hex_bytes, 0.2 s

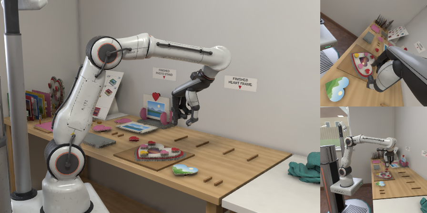R 98 364 1389, -1 100 1, -70 -1 72, 33, tips 25 39 167, 24 111 183, 6 76 152, -15 59 132, -30 51 109. Base. Camera 1310, 0 21 98, 100 -1 0

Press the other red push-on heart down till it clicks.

8008008008008008000507F27087EE82D87C7E37FE93B84E7F6A408B37AAB5E8A7800800800
